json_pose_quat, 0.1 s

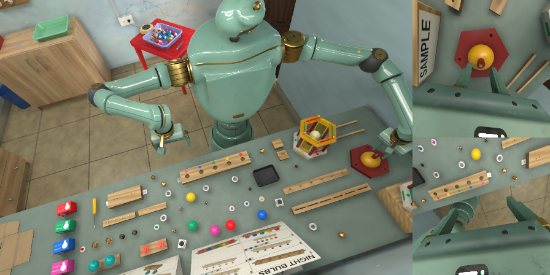R 338 -319 309, -1 0 -100, 0 -100 0, 110. L 484 563 107, 0 0 -100, -96 -27 0, 40. Base. Camera 767 -185 1042, -51 0 -86, 19 98 -11
{"right": {"position": [0.338, -0.319, 0.309], "rotation": [0.002, -1.000, -0.001, 0.005], "gripper": 0.110}, "left": {"position": [0.484, 0.563, 0.107], "rotation": [0.003, 0.798, -0.603, 0.000], "gripper": 0.040}, "base": [0.000, 0.000, 0.000]}

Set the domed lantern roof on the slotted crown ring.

{"right": {"position": [0.337, -0.320, 0.309]}, "left": {"position": [0.487, 0.564, 0.106], "rotation": [-0.004, 0.801, -0.599, 0.001]}}
